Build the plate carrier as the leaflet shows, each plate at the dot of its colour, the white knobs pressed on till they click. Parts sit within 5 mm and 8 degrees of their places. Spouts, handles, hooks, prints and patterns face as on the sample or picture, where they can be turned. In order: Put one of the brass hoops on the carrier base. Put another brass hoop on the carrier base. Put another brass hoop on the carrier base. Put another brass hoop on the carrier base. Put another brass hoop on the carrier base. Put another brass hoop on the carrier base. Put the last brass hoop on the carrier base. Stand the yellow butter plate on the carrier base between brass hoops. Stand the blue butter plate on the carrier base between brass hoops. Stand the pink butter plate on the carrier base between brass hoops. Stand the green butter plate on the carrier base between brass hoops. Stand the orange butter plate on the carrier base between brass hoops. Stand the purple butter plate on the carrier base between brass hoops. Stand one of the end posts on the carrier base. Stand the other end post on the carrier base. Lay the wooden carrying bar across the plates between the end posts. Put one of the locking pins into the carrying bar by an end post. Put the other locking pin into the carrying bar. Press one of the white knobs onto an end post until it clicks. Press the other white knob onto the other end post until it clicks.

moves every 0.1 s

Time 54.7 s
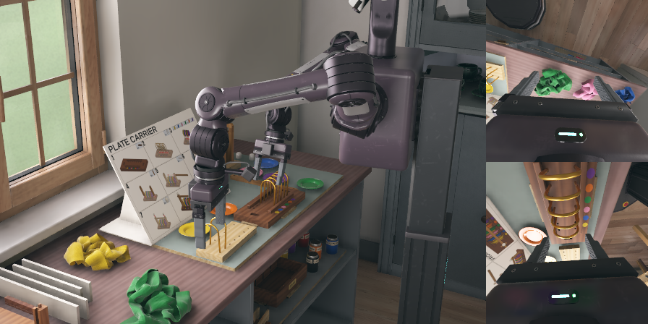C521 R519717756484594472587500450071e586621815 L482678589500600500468500405110e551585571

R484485469
R480491462
R478496458e453497479
R477499456
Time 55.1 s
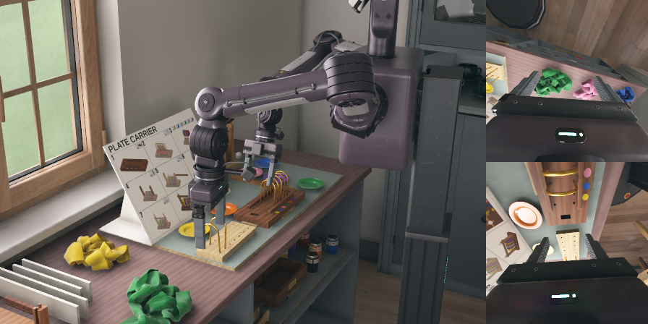C521 R510712740484595472587500450071e569619809 L482678589500600500468500405110e551585571

R477500456500499500500
R478500456
R478499456e461502467
R477499456500500501500
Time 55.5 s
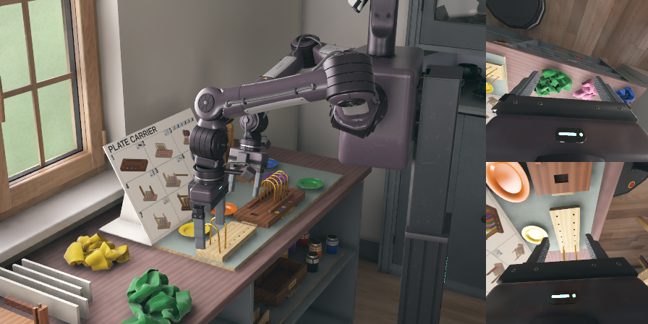C521 R499712720485595472587499451071e550620796 L482678589500600500468500405110e551585571

R477499456
R478500457
R478501459500499500500
R480503462e476503458
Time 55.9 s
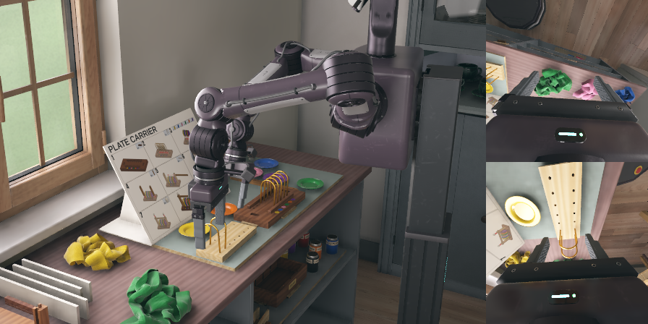C521 R488713701485595472587499451071e537623779 L482678589500600500468500405110e551585571

R484503468
R489502477
R495502489
hold
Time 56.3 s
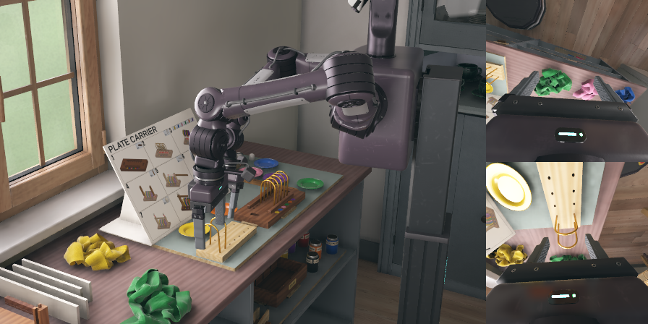C521 R482714690485595472588499452071e532624768 L482678589500600500468500405110e551585571

hold
hold
hold
hold
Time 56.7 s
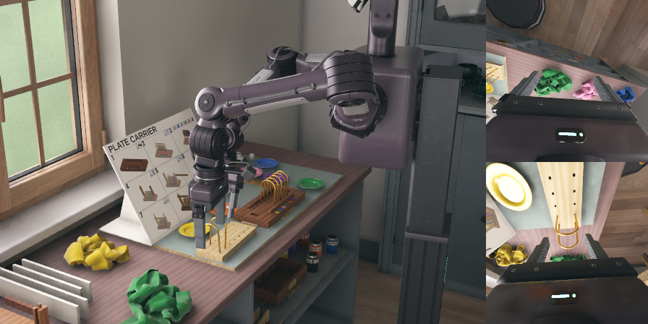C521 R482714690485595472587500452071e532624768 L482678589500600500468500405110e551585571

hold
hold
hold
R502505502499500501500
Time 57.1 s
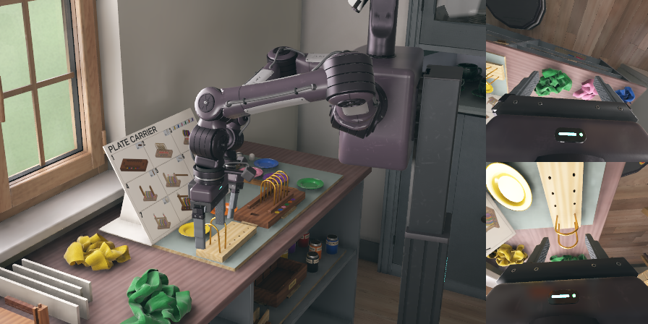C521 R482715690485595472588500452071e532624768 L482678589500600500468500405110e551585571

R502512502499499501500
R501519501499499501500
R500522499
R500520499
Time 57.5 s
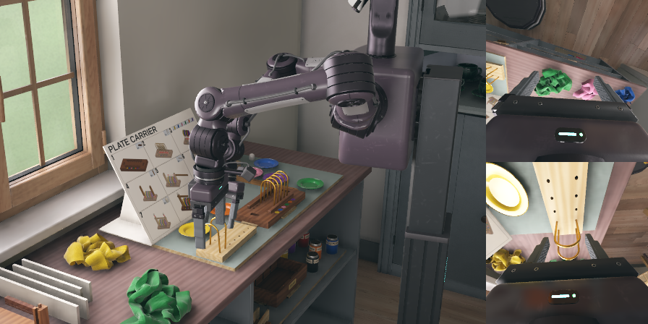C521 R482723690484594471588500452071e532629768 L482678589500600500468500405110e551585571

R501516500
R502509500
hold
hold
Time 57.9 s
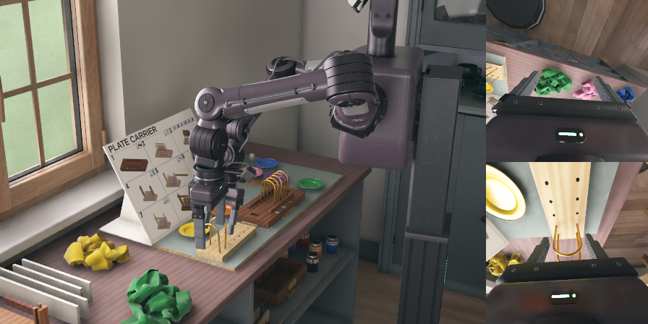C521 R482727690484594471588500452071e532632767 L482678589500600500468500405110e551585571

R501499501499500500473
hold
hold
hold
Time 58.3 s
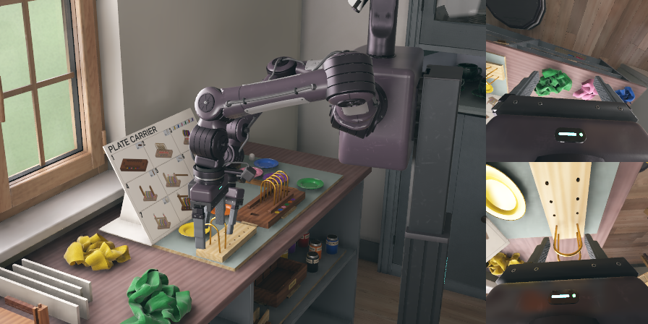C521 R482727690484594470588500452061e532632767 L482678589500600500468500405110e551585571

hold
hold
hold
hold
R502494501
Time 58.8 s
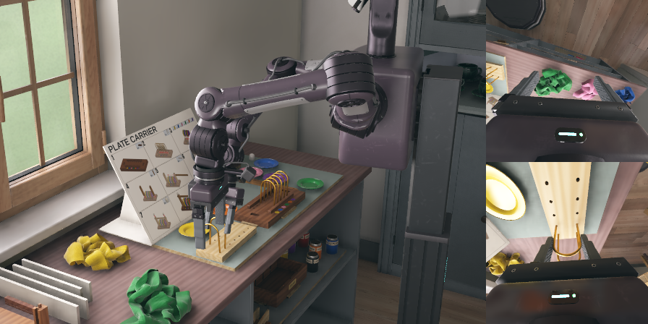C521 R482727690484594470588500452053e532632767 L482678589500600500468500405110e551585571

R502489501
R502484503e498488500
R503481505e499486503
R508482512
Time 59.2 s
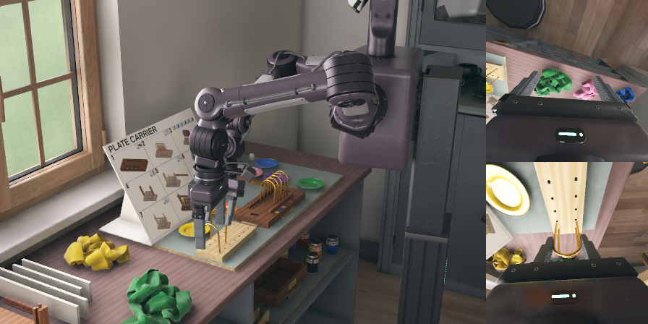C521 R483720691484594470588500452053e532627769 L482678589500600500468500405110e551585571

R513485521
R518490532
R522495540501501500500
R524497544
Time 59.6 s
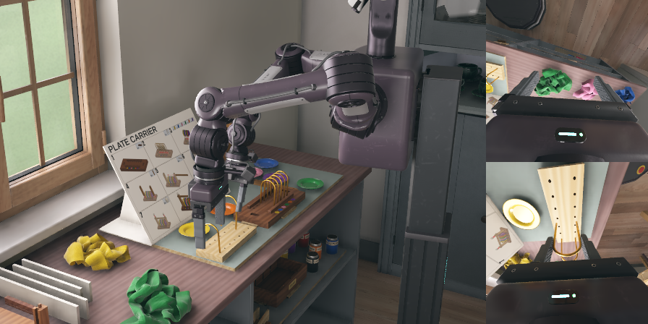C521 R491716706483594471588500452053e539624783 L482678589500600500468500405110e551585571

R525497544e527493536 Le496501500
R525497545500501499500e529493534
R525498545e533494533
R526498545e536494531
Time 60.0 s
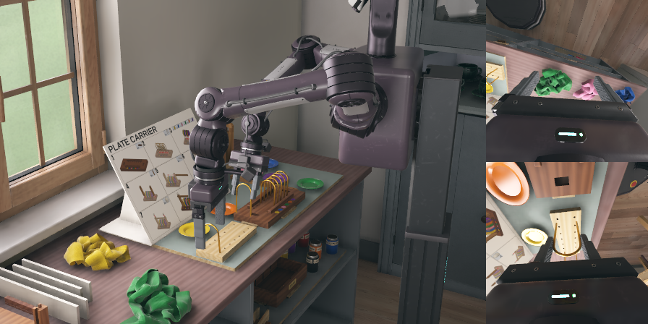C521 R502715726484594471587500451053e553621799 L482678589500600500468500405110e551585571

R526498545500501500500e538495527
R525499545
R524500544
R522503538
